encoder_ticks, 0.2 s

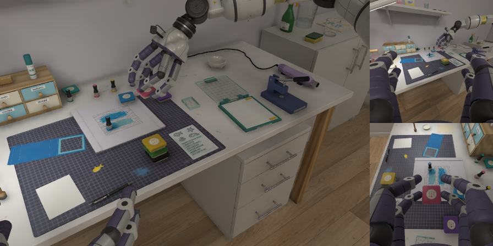R joints -64 135 56 81 -35 42 -140, 918 -291 902, 36 63 -69, 87 -50 -1, 55, tips 29 -40 235, 29 40 234, -29 42 235, -29 -42 235. L joints 19 32 14 120 -84 70 -120, 686 321 1010, 51 -85 -7, -86 -52 2, 202, tips 29 117 235, 29 -117 234, -29 -117 234, -29 117 234. Torso joints 462. Camera 352 521 1453, 35 -72 -60, -90 -44 0
1319,3583,2680,2975,1648,2522,455,55,29,-40,235,29,40,234,-29,42,235,-29,-42,235,2269,2411,2203,3417,1088,2842,682,202,29,117,235,29,-117,234,-29,-117,234,-29,117,234,462

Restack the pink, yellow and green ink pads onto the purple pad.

1296,3583,2691,2923,1658,2546,419,55,29,-40,235,29,41,234,-29,36,233,-29,-36,233,2269,2411,2204,3417,1090,2843,682,202,29,117,235,29,-117,234,-29,-117,234,-29,117,234,461
